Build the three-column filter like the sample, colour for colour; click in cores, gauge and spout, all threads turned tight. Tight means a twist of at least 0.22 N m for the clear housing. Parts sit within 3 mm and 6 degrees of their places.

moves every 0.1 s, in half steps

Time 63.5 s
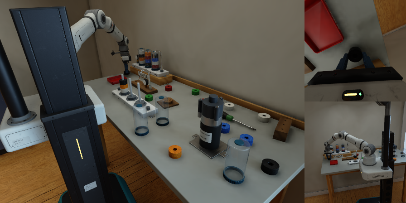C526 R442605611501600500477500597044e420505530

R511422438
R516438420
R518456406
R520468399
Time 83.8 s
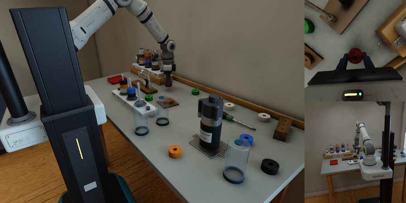C526 R518604526500600500516500599045e464483487

R476400482500498500500
R464400475500496500500
R455404468500494500500
R451406465500494500500
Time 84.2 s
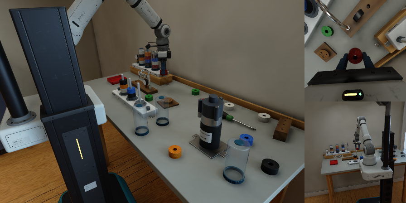C526 R510583521500600501512499599045e453467479

R450410463498494501500
R441424457498492501500
R429444451500490500500
R419468443501490502500
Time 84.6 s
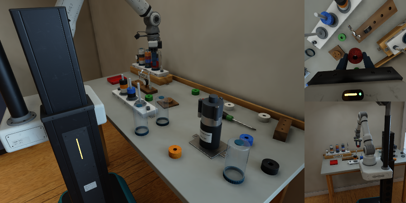C526 R494568509501600501505499600045e435451466

R414488438499490503500
R411502435498490501500
R411508435500490500500
R411514435500490500500
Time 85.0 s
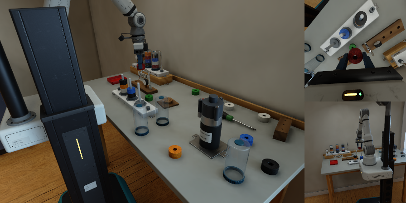C526 R478569497501600501499499600045e426446459

R417520439498490501500
R435526455498492501500
R458526471500494500500
R477520484
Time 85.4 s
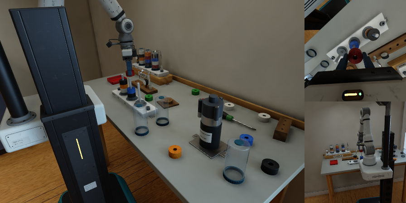C526 R466574489501600500493500600045e419443455

R490510492
hold
R500500500
hold
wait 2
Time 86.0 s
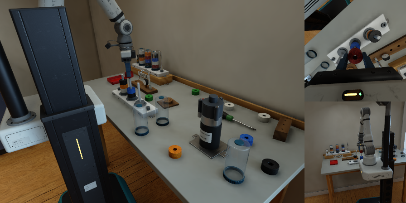C526 R465575488501600500493500600045e419443454

R500510500
R500520500
R500526500
R500532500
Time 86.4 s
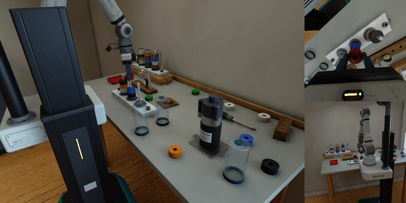C526 R465580488501600500493500600045e421444456

R500544500
R500554500
R500550500
R500536500
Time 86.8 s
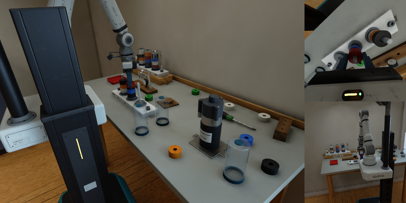C526 R465590488500600500493500600045e430448463

R500518500
hold
R500500500
hold
R500500500498500501510
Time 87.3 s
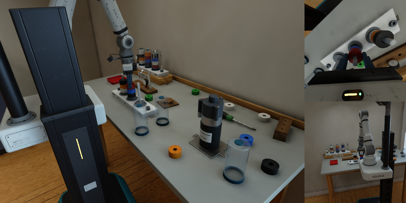C526 R465592488501600500493500600045e432449464

R500500500498500501507
hold
hold
R500494500
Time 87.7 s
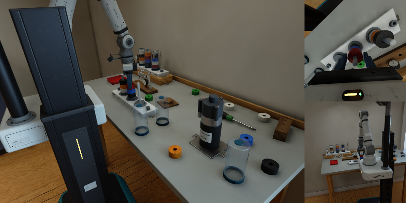C526 R465592488500600500493500600052e432449464

R500466500
R503436505500498500506
R507418521498492501500
R517420541496486500500
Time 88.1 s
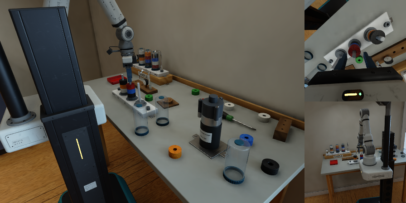C526 R465580490500600499491501600053e424445459

R526440567491478500500
R533462586488472499500
R536482598488470497500
R539494599488470497500
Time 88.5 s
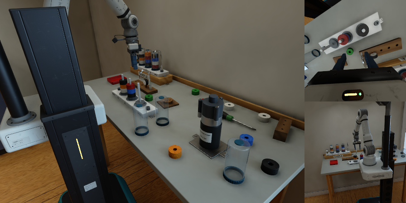C526 R472571507502600492473509596058e424447465

R539498599489468494500
R538504597489468494500
R535522590491472495500
R531544576491476495500
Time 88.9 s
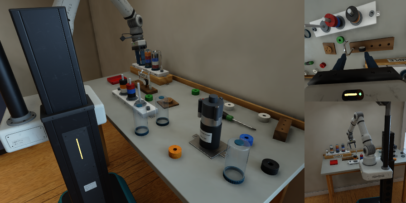C526 R480572527508598484453518586058e430455481

R519572546
R507590519499494498500
R501582502
R501558497
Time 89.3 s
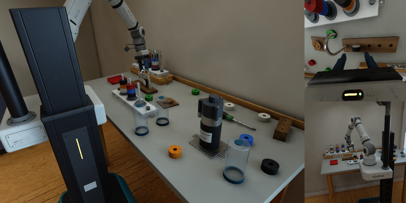C526 R482589533511598482447521582058e437465492

R499532498
R499516498
R500506500
hold
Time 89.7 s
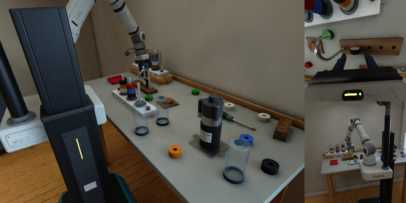C526 R482593533511598482447521582058e438467494

hold
hold
hold
R502524495
R504548489
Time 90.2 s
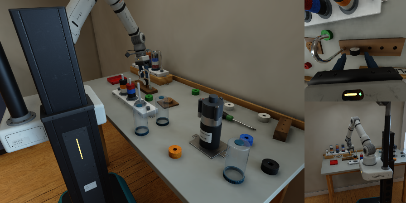C526 R482597532511598483447521582058e439468494

R505558487
R505550487
R501530493
R501510497
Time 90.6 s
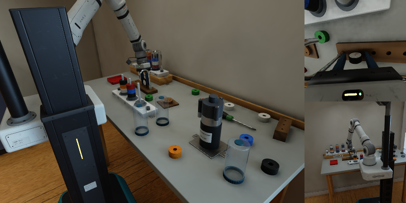C526 R483606530511598482447521582058e443473498

R500500500
R500498500500500500472
R500500500
hold
hold
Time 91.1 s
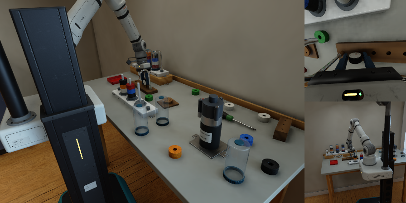C526 R483606530511598482447521582042e443473498

hold
hold
hold
hold
R500476500
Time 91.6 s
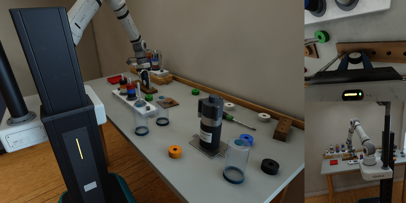C526 R483605530511598482447521582038e443473498

R500454500
R500442500
R500442500
R501432502
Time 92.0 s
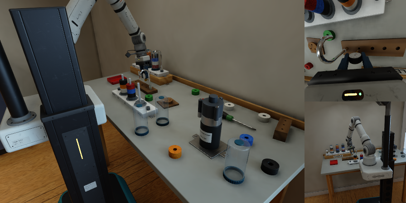C526 R483593530511598483447521582038e439467493

R496422500
R471424494
R440442488
R413472483
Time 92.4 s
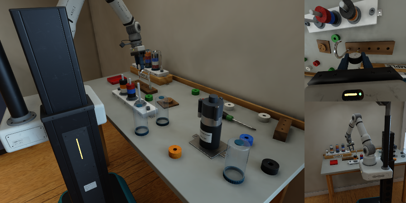C526 R475579529511598483447521582038e431458486

R399502480500498500500
R393516479
R393522479500498500500
R400534480
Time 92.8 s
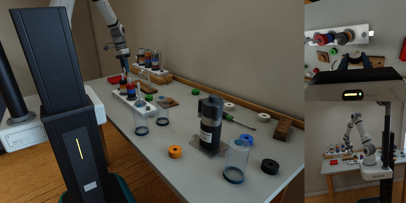C526 R452583524512598483446521582038e420453483

R413548483499498503500
R445554490
R476550496
R495534498
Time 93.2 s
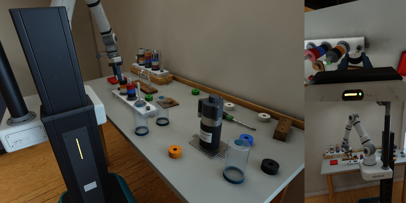C526 R442594523511598482445521581038e418455489

R499518498
R499506498
hold
hold
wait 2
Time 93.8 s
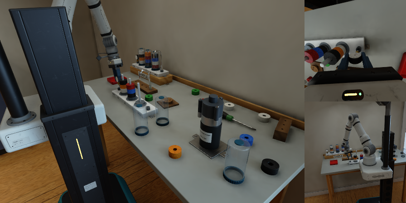C526 R442595522511598483445521581038e418456491

R498508501
R496516500
R497520499
R499520498
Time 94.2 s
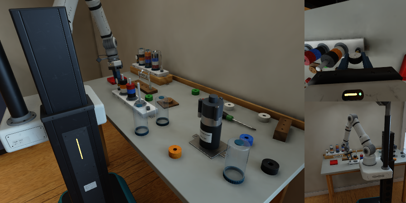C526 R441598522511598483445521581038e419458493

R499520498
R500524500
R502526499
R501530497
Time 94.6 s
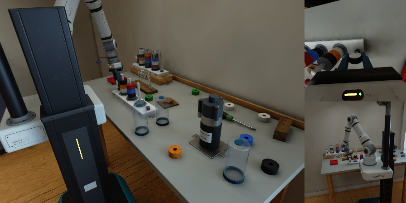C526 R441601522512598483445521581038e420460495

R501532497500500500500
hold
hold
hold
R500510500
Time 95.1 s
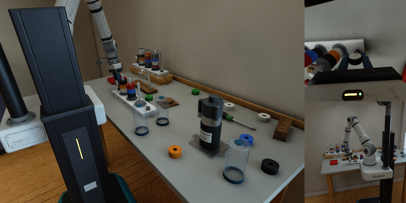C526 R442602522512598483446521581038e420460496

R498498501
R498494501
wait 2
R498494501500500500514
hold
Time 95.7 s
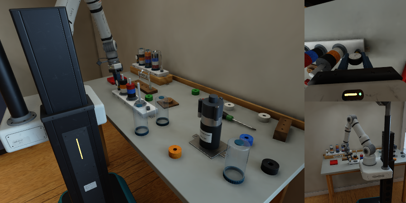C526 R442602522512598483446521581038e420460496

hold
hold
hold
hold
hold
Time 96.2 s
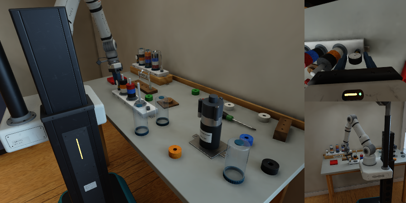C526 R441601522512598483446521581052e419460495

hold
R500482500
R500448500
R504416498501500502518
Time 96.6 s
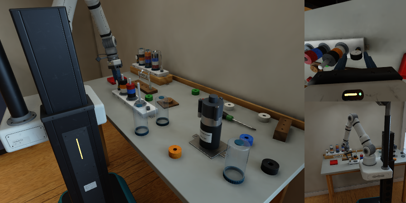C526 R441594522512598483445521581052e418457491

R511398495
R529402487
R555420477501500502500
R580444468503500503500
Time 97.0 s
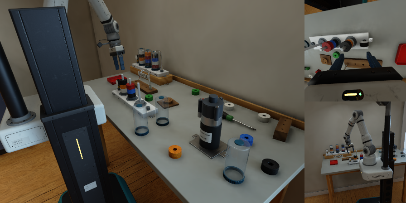C526 R450575519511598484445519581070e415448475

R596466460503500503500
R601480456503500503500
R601488456503500501500
R603494457503500501500
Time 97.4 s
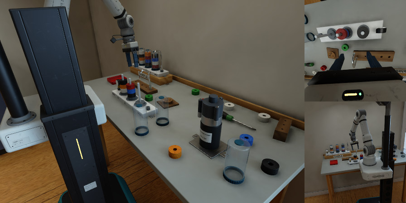C526 R471570509508599487445515582070e421447468

R603498457503500503500
R603504457505500502500
R603510457504500500500
R602522458503500501500
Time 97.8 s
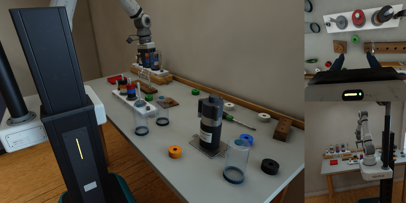C526 R493572500506599491445511582070e432450466

R598536459503500501500
R594546461503500503500
R593550462503500503500
R594550459504500500500
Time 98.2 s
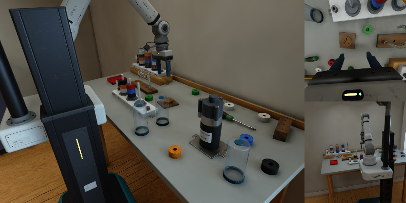C526 R513581491504600493444508583070e448458465

R594550459504500500500
R592550460503500501500
R593550462503500501500
R593550462504500500500
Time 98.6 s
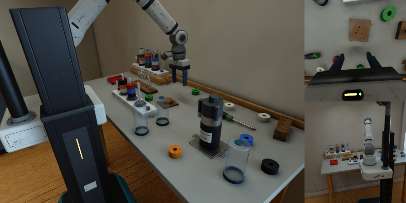C526 R533592483502600496444505583070e464469463

R593548462505500502500
R593550462
R593550462503500501500
R581544465503500501500
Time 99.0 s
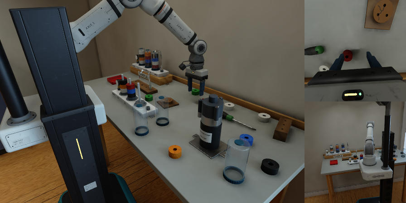C526 R553602475500600499444501583070e479485459

R563532473503500501500
R541520483
R521510493
R509504496
